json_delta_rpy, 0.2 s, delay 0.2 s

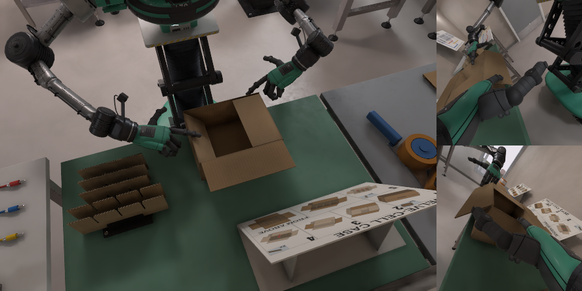R 485 -142 54, 10 31 -95, 32 89 33, 39, tips 115 41 50, 28 145 94, 5 45 116, -11 46 115, -21 38 54. L 375 236 57, 0 -7 -100, -5 100 -7, 34, tips 115 -41 51, 25 -136 104, 5 -44 116, -11 -45 114, -17 -40 55. Base. Camera 965 -134 812, -50 15 -85, 30 95 -1

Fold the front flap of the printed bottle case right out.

{"right": {"grip": 0.24, "index": {"index_x": -0.1, "index_y": -1.3, "index_z": 0.8}}, "left": {"position": {"x": 21.6, "y": -8.9, "z": 26.6}, "rotation": {"roll": -0.9, "pitch": 1.2, "yaw": 0.1}, "grip": 0.40, "index": {"index_x": -3.3, "index_y": -2.5, "index_z": -2.3}}}
